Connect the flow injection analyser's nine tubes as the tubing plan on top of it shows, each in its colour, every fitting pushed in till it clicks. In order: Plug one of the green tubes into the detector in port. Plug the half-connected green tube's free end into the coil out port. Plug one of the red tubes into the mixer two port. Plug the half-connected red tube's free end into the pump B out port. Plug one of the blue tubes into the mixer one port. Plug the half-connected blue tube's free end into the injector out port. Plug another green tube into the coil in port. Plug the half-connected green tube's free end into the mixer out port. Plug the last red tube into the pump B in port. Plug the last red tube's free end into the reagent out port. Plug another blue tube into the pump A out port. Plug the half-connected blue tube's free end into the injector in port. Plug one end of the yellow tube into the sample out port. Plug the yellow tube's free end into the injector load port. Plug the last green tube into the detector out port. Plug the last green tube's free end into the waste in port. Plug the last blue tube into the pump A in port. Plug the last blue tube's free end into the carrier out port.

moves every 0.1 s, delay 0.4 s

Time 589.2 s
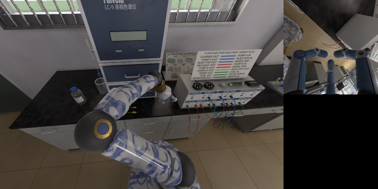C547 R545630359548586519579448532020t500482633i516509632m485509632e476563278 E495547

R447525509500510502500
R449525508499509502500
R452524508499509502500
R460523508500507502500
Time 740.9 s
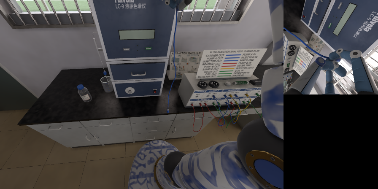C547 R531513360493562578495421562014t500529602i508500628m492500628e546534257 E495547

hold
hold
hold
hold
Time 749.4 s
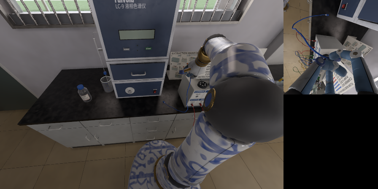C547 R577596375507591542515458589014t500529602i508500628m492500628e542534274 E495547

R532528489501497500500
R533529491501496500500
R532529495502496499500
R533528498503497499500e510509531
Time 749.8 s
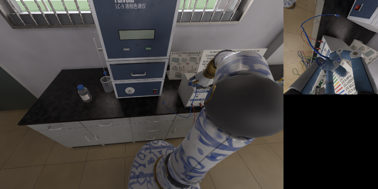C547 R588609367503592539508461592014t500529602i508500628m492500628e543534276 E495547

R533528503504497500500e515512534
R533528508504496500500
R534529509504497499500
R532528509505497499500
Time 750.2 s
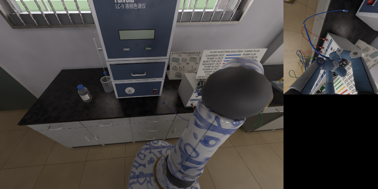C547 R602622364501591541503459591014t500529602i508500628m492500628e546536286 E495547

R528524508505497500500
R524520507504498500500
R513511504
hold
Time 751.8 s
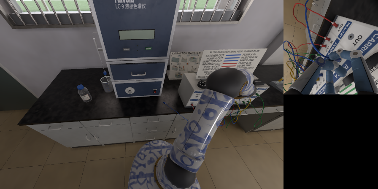C547 R632643372497588548495452588014t500529602i508500628m492500628e567552310 E495547

R500510502
hold
R500501500
hold
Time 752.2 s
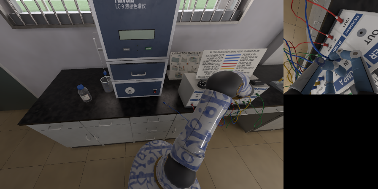C547 R636650375497588547494453588014t500529602i508500628m492500628e572558315 E495547

hold
R499500501
R499501503
R500501505
R501501506
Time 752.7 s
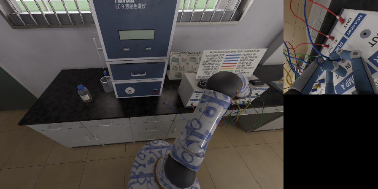C547 R636652376497588547494453588014t500529602i508500628m492500628e573559316 E495547

R501501506e499506506
R501501506
R501501505
R501499504
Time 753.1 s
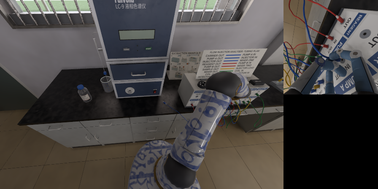C547 R636652377497588547494453588014t500529602i508500628m492500628e573560316 E495547

R499498505
R498497505
R498497505
R498498505
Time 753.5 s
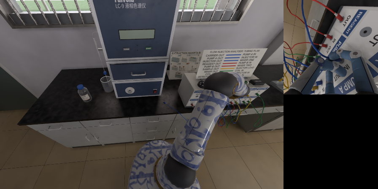C547 R636653379497588547494453588014t500529602i508500628m492500628e573561318 E495547

R499499505
hold
hold
hold
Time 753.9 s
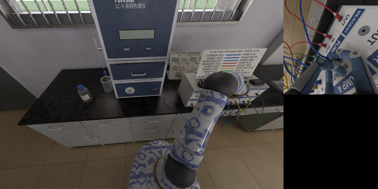C547 R636652380497588547494453588014t500529602i508499627m492498627e572561318 E495547

R498500507
R497500510
R496500513
R496500514
R496501514
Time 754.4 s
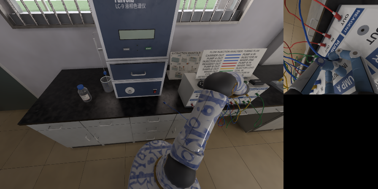C547 R636652381497588547494453588014t500529602i508498626m492498626e572561319 E495547

R496501513t500499499
hold
R497502511
R499502506
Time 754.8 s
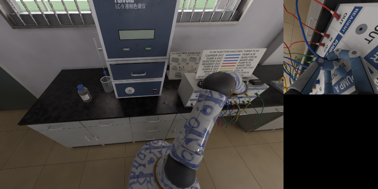C547 R635651383498588547495453588016t500529602i507494624m492494623e572562320 E495547

R501502501
R501502498
R500501496
hold
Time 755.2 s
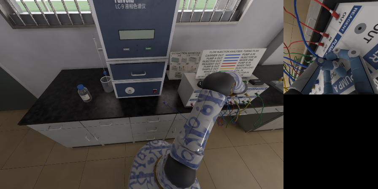C547 R635651384498588547495452588017t500528601i507493623m492492622e572562320 E495547

hold
hold
R499500504
R498500506
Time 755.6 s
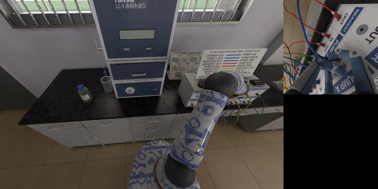C547 R636651381497588547494452588013t500528601i507497626m492497625e572561318 E495547

R497500509
R497500511
R497500511
R497500510
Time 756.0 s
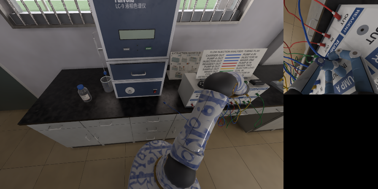C547 R636652381497588547494453588013t500528601i507498626m492497626e572561318 E495547

hold
hold
R497501512
R497501514
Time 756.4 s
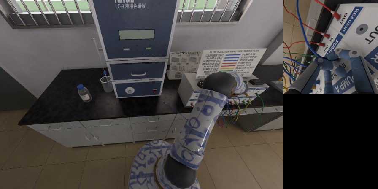C547 R636651383497588547495453588015t500528601i508495624m492495624e572562319 E495547

R496501513
R494500510
hold
hold
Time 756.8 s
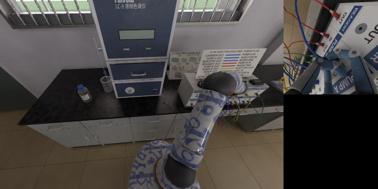C547 R635651384498588547495453588015t500527601i507494624m492494623e572562320 E495547

R497500510
R499500510
R499500510
hold
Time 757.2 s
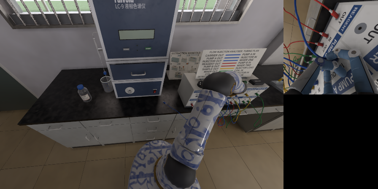C547 R635652384498588547495453588016t500528601i507493624m491493623e572562320 E495547

R497501510
R496501510
hold
R496500509
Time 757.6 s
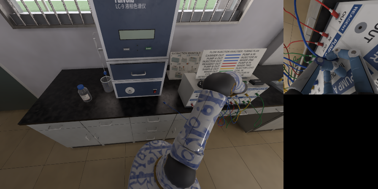C547 R636651384497588547495453588017t500528601i507493623m491493623e572563320 E495547

R498500504
R500500499
R500500495
R500500494
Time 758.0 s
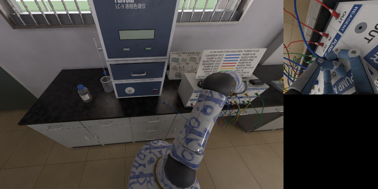C547 R636652384497588547495453588017t500528601i507493623m491493623e572563320 E495547

hold
hold
hold
hold
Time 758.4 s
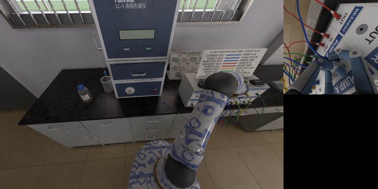C547 R636652382497588547494452588014t500528601i507497626m491497626e573562318 E495547

hold
R500499499
R500499498
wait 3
Rt500501501i512507506m488507506
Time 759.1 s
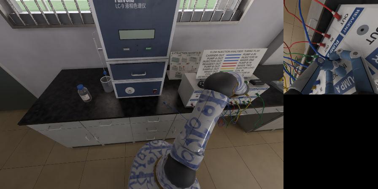C547 R636652381497588547494453588013t500528601i508500628m492500627e573561318 E495547

Ri514511510m486511510
Ri514512509m487513509
Ri508508507m494507507
Rt500500499i497499504m505498504
Ri495496503m508494502
